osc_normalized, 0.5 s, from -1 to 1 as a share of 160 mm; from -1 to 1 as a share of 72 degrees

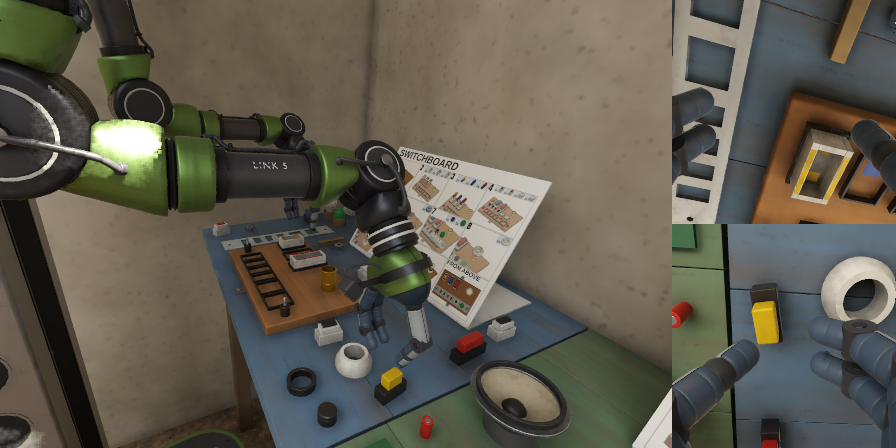R 346 -313 896, 0 1 -100, -8 100 1, 29, tips 0 -23 146, 12 22 147, -12 22 147. L 461 195 894, 0 0 -100, 10 -99 0, 80, tips 0 49 145, 12 -48 147, -12 -48 146. Base. Camera 73 -599 1226, 49 79 -36, 85 -52 3

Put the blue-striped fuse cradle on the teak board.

[-0.004, -0.023, -0.030, 0.003, 0.003, 0.004, 0.54, 0.000, 0.000, 0.000, 0.000, 0.000, 0.000, 0.000, 0.000, 0.000, 0.001, 0.000, 0.002, 0.000, 0.000, 0.000, -0.27, 0.000, 0.000, 0.000, 0.000, 0.000, 0.000, 0.000, 0.000, 0.000, 0.000, 0.000, 0.000]
